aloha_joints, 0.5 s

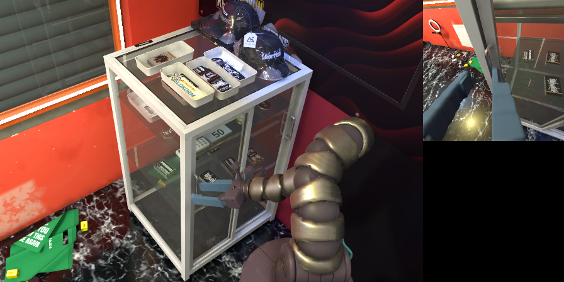R joints -55 22 29 34 96 12 -36, 103 519 251, -38 79 -48, 90 43 0, 46. Torso joints 112. Camera -498 -210 1417, 47 54 -70, 78 -62 5
[-0.967, 0.382, 0.498, 0.590, 1.681, 0.210, -0.636, 0.39, 0.112]

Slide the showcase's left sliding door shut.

[-0.685, 0.316, 0.303, 0.592, 1.428, 0.201, -0.236, 1.00, 0.113]
